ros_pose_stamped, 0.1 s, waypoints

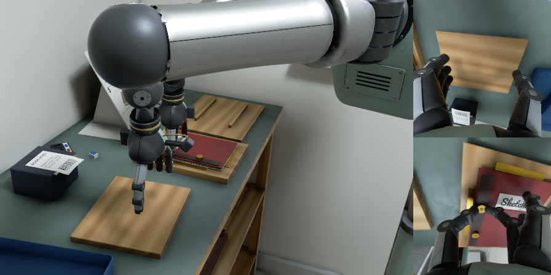R 542 27 51, 3 -8 -100, 45 -89 9, 10, tips 0 -15 144, 23 79 145, 0 12 146, -23 80 144. L 429 281 110, 4 -13 -99, -31 94 -14, 118, tips 0 69 145, 23 -67 147, 0 -67 147, -23 -67 147. Base. Camera -74 935 654, 44 -77 -46, -86 -51 5
right_pose: {position: {x: 0.5418, y: 0.0268, z: 0.0508}, orientation: {x: 0.972, y: 0.233, z: 0.004, w: 0.044}}
right_gripper: {position: 0.0100}
right_thumb: {thumb_x: 0.0000, thumb_y: -0.0154, thumb_z: 0.1440}
right_index: {index_x: 0.0230, index_y: 0.0789, index_z: 0.1446}
right_middle: {middle_x: 0.0000, middle_y: 0.0124, middle_z: 0.1459}
right_ring: {ring_x: -0.0230, ring_y: 0.0802, ring_z: 0.1443}
left_pose: {position: {x: 0.4285, y: 0.2805, z: 0.1105}, orientation: {x: -0.156, y: 0.985, z: -0.067, w: 0.010}}
left_gripper: {position: 0.1180}
left_thumb: {thumb_x: 0.0000, thumb_y: 0.0688, thumb_z: 0.1451}
left_index: {index_x: 0.0230, index_y: -0.0671, index_z: 0.1465}
left_middle: {middle_x: 0.0000, middle_y: -0.0668, middle_z: 0.1467}
left_ring: {ring_x: -0.0230, ring_y: -0.0667, ring_z: 0.1469}
base: {forward: 0.0000, left: 0.0000, turn_left: 0.000}

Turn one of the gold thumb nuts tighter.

right_pose: {position: {x: 0.5412, y: 0.0268, z: 0.0513}, orientation: {x: 0.986, y: 0.159, z: 0.000, w: 0.045}}
right_gripper: {position: 0.0000}
right_thumb: {thumb_x: 0.0000, thumb_y: 0.0053, thumb_z: 0.1333}
right_index: {index_x: 0.0230, index_y: 0.0774, index_z: 0.1452}
right_middle: {middle_x: 0.0000, middle_y: -0.0194, middle_z: 0.1279}
right_ring: {ring_x: -0.0230, ring_y: 0.0780, ring_z: 0.1453}
left_pose: {position: {x: 0.4285, y: 0.2800, z: 0.1107}, orientation: {x: -0.154, y: 0.986, z: -0.067, w: 0.012}}
left_gripper: {position: 0.1181}
left_thumb: {thumb_x: 0.0000, thumb_y: 0.0687, thumb_z: 0.1452}
left_index: {index_x: 0.0230, index_y: -0.0669, index_z: 0.1462}
left_middle: {middle_x: 0.0000, middle_y: -0.0670, middle_z: 0.1475}
left_ring: {ring_x: -0.0230, ring_y: -0.0667, ring_z: 0.1468}
base: {forward: -0.0004, left: -0.0002, turn_left: 0.000}
